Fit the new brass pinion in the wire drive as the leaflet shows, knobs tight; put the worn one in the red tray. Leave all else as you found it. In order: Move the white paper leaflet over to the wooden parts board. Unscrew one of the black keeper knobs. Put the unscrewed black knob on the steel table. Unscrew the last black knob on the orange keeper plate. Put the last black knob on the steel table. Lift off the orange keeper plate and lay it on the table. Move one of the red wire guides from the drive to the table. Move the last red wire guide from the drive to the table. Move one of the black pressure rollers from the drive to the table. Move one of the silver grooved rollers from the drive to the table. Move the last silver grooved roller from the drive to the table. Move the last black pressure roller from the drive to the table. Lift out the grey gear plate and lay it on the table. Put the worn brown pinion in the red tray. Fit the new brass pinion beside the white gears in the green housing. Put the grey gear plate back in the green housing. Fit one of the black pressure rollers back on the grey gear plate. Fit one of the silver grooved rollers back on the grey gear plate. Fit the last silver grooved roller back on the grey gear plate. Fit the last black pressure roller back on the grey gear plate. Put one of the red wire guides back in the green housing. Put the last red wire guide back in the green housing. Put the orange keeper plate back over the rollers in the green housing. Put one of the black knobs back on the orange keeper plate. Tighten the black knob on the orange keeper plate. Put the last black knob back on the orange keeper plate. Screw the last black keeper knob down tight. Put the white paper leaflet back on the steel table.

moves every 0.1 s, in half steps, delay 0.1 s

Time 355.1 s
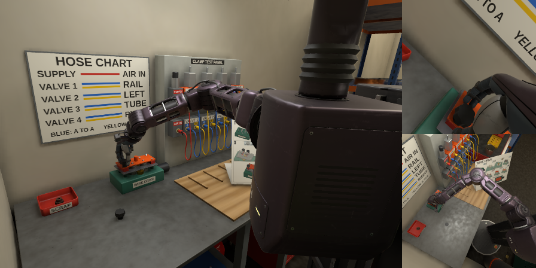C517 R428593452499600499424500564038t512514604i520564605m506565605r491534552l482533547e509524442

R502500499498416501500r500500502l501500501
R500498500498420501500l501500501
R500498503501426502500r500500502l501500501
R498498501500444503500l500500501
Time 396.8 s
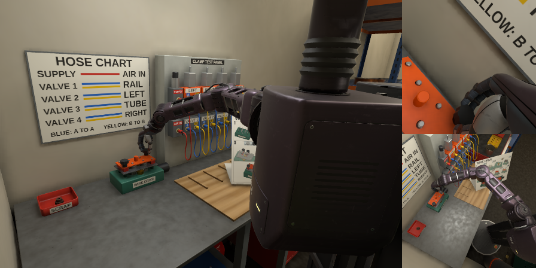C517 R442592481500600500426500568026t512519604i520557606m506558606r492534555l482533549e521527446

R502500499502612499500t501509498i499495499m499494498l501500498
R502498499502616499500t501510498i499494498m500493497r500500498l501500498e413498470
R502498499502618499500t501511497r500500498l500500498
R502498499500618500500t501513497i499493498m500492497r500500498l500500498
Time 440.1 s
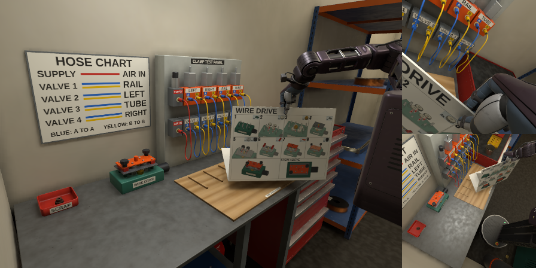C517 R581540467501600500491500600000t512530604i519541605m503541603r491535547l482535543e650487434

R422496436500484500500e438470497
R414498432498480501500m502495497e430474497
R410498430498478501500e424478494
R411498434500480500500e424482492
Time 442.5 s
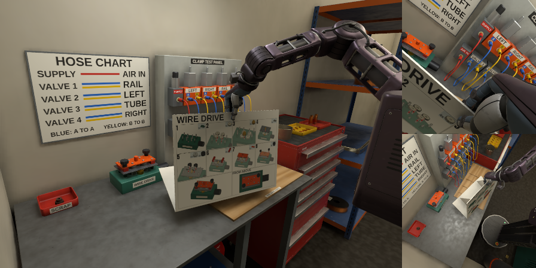C517 R526540435500600500456500590000t513530605i521540605m503541604r491536547l482535543e601479427

hold
hold
Rt504519492i496490496
hold
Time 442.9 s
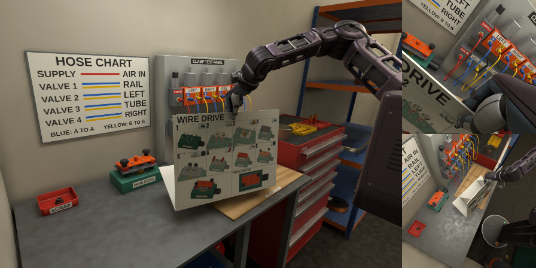C517 R526540435500600500456500590000t513530605i521540605m503541604r491536547l482535543e602479427

B500500501
Rt503520492i494490495m501492495 B502503509
B505507523
B508512538
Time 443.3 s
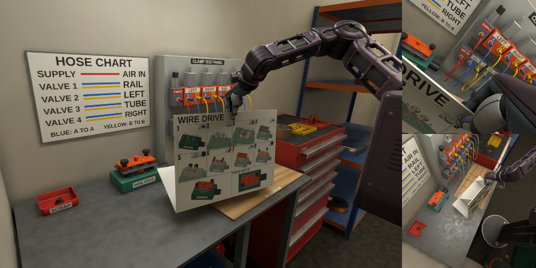C517 R525540434500600500455500589000t513529605i522539605m503541604r491536547l482535543e600479427

B511516552
B513519561
B515521567
B515522569
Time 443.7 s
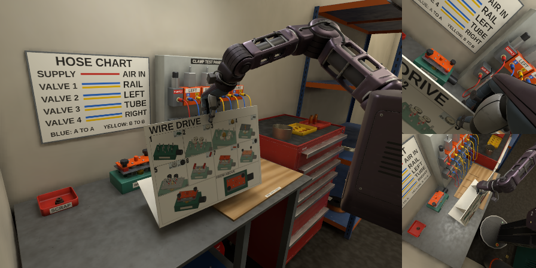C517 R503540421500600500442500582000t513529605i522540605m503540603r491536547l482535543e578479425

B514521567
B512519560
B510515549
B507511534
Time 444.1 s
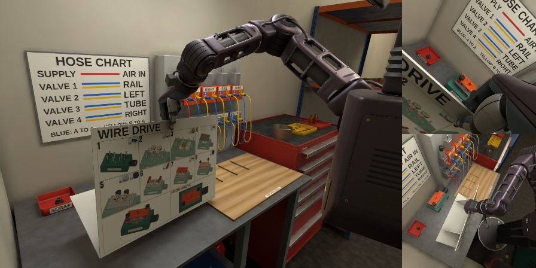C517 R476540397500600500427500569000t513529605i521539605m503541604r491536547l482535543e550479416

B504506519
hold
hold
hold
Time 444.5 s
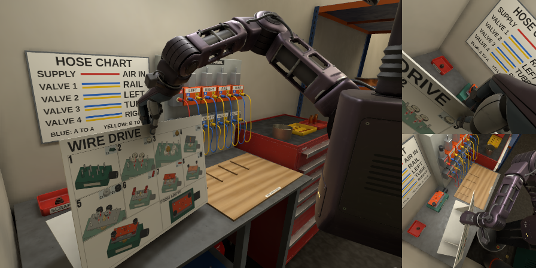C517 R469540388500600500423500564000t513529605i521539605m503541604r491536547l482535543e541479412

hold
hold
Rt502520492i495489495m501492495
hold
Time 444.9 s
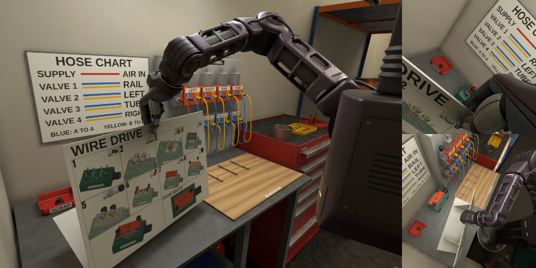C517 R469540389500600500423500564000t513529605i521539605m503541604r491536547l482535543e541479412

hold
R494498499500502500500i499491496
R483498500i500492497m500493495
R472498503500506500500
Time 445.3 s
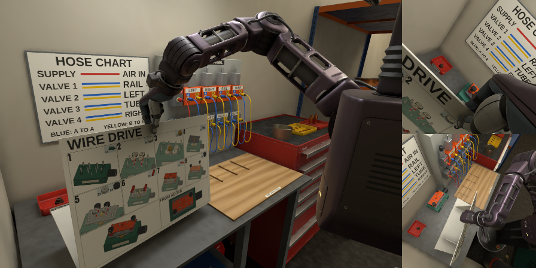C517 R469540388500600500423500564000t513530605i517540605m504540603r491536547l482535543e541479412

R465496503501508502500t502520492i498490495
R458498504501512502500
R452502506501514502500
R452508506500514500500t501520492i494488494
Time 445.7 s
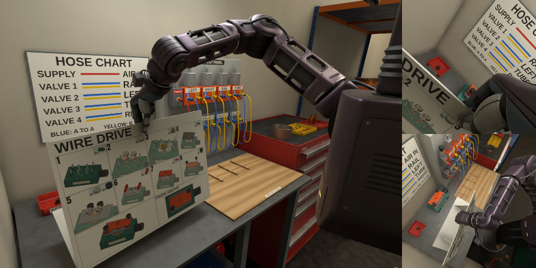C517 R462540390500600500427500568000t513530605i522540605m503540603r491536547l482535543e536482409

R459514505500512500500
R472520503501510502500
R483524500501508502500i496491496m501491495
R492524499501506502500
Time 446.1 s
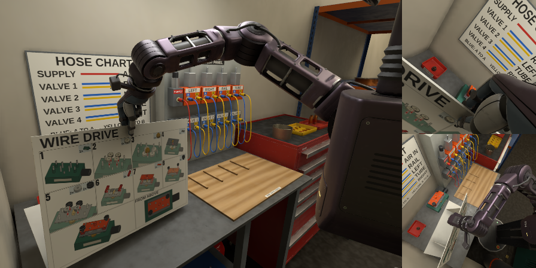C517 R453543391501600500433500574000t512530604i520539604m503541603r491536547l482535543e530487405

R498522497e492506493
R502520499i495489495m500493496
R503518498
R503516498
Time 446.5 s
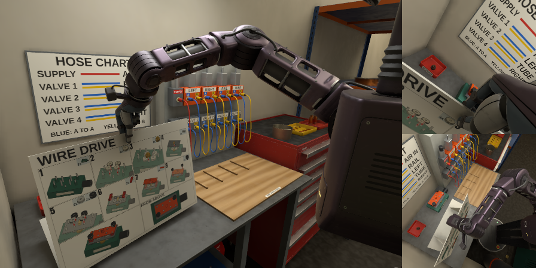C517 R452548392500600500435500576000t513530605i521540605m505541603r491536547l482535543e527489404

R500512497m498495497
hold
hold
Rt503520492m499491495
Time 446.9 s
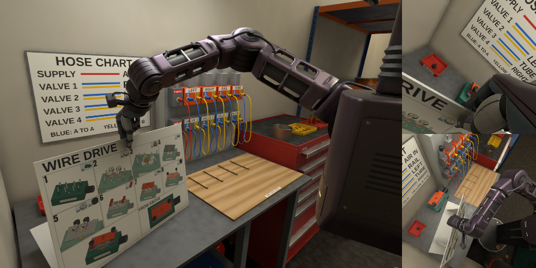C517 R452552392500600500435500576000t512530604i521538604m505542604r491536547l482535543e527490404

hold
Rt504520492i495491496m500490494
R498498501t504517493i496494497m502492495
R495500506t504515495i497496498m502495497
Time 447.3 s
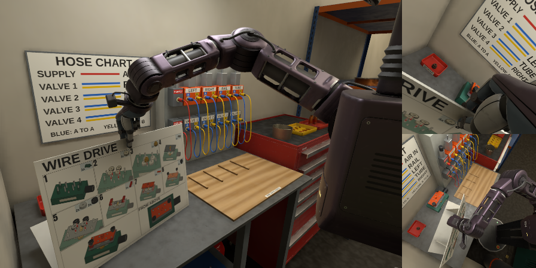C517 R452551392500600500435500576000t512529605i521538604m503542604r491536547l482535543e527490404

R490502513t503513496i497497499m499498499
R486502518t503512496i499498499
R481504522t503511497i499499500
R476508528t503509497
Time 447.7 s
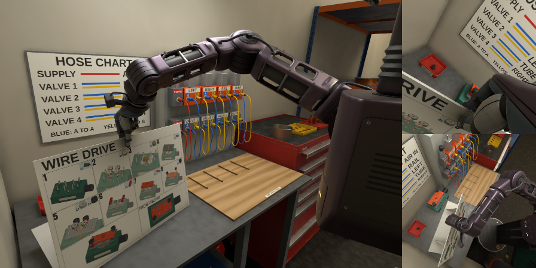C517 R450552394500600500435500576000t512529605i519539605m505543604r491536547l482535543e526492404

R473512530i500498499l500500501
R469514533r500500501
R471514531t502508498
R474516529
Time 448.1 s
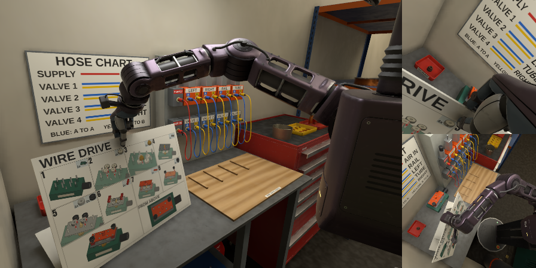C517 R444554400500600500435500576001t512528605i520540605m505543604r491536547l482535543e524497404

R477516527m500498499r500500501
R480514523l501500501
R484512519
R488510514
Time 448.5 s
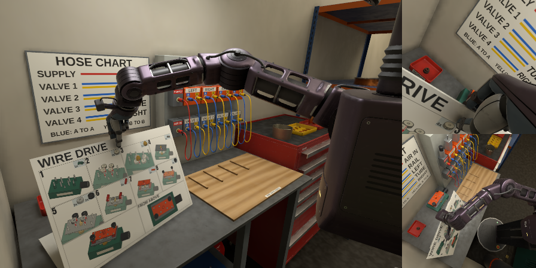C517 R439557406501600500435501576002t512527605i520541605m505542604r491536549l482535544e521503404

R490508510t503510497m500499499
R492506506
R495504504
hold
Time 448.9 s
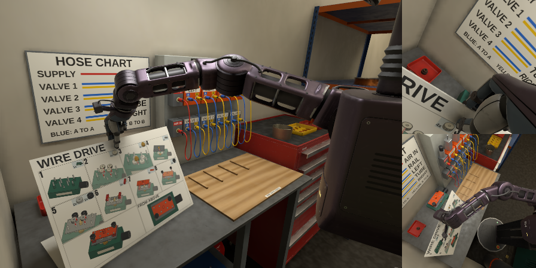C517 R437559409501600500435501576003t512527605i521542606m505542604r491536549l482535544e519506403

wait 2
R502500499t502505499i499497499m500499500
Rt500499500i500501500m500499500
Rt500498500i500502501m500502500
Rt500496500i500504501m500505500
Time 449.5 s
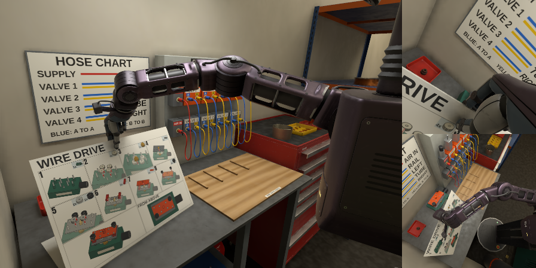C517 R437559409501600500435500576005t512525605i521543606m505542604r491536549l482535544e519507402

Rt500491500i500513500m500513501r500500501l500500501
Rt501481499i499527497m500521501l500500502
Rt500488499i500524497r500497503l500499504
Rt500495499i499514498r500498503
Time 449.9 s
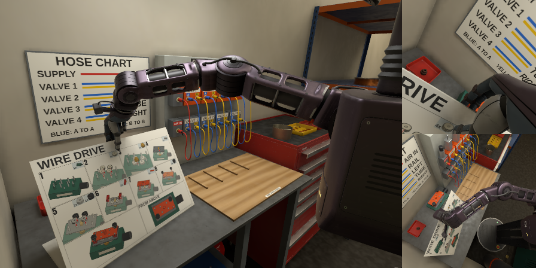C517 R437560409500600500435500576033t513513605i520559606m505558605r492536550l482535546e519506403

Rt500502500i500502501r500499503l500499502
Rr500500502l500499502
R499490498i500498501m500501500r500500502
R498476501
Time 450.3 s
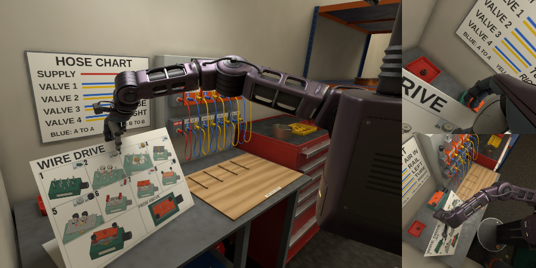C517 R437559410500600500435500576041t512512604i520567605m505565605r492534553l482533549e519506403

R498460501r500500502
R498448501i500499500
R506444491
R521450474
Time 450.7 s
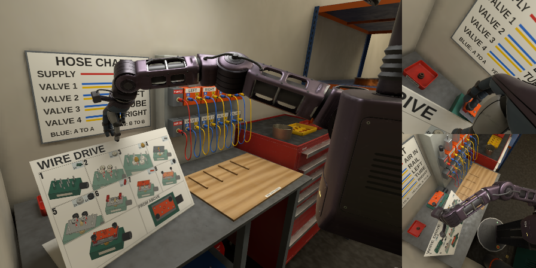C517 R436552410500600500435500576040t513513604i520566606m505566605r492533555l482533550e520504402

R537460455
R551470442
R557478435
R553484441e526456505
